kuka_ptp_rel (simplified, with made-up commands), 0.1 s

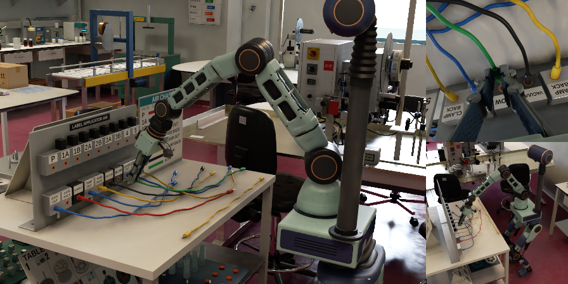R joints -18 31 -19 99 19 24 -12, 662 35 86, 47 0 -88, -1 100 0, 13. Torso joints 317. Base. Camera -333 1477 678, 42 -87 -26, -89 -44 3

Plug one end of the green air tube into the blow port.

PTP_REL {A1 -0.22, A2 0.22, A3 -0.24, A4 -0.21, A5 -0.10, A6 0.02, A7 0.49}
GRIP(0.0)
